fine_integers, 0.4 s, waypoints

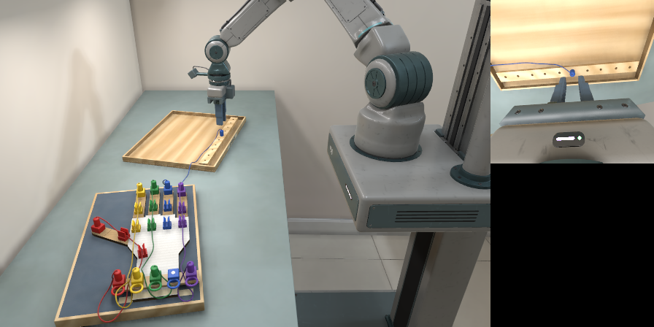R 474 -330 75, 0 0 -100, -23 -97 0, 23. Base. Camera 389 839 569, 1 -87 -49, -100 0 -1
47381,-32971,7526,31164,-3612,-50,2333,0,0,0

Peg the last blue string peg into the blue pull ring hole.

47577,-33000,3381,31126,-3578,-22,2333,4,-1,5
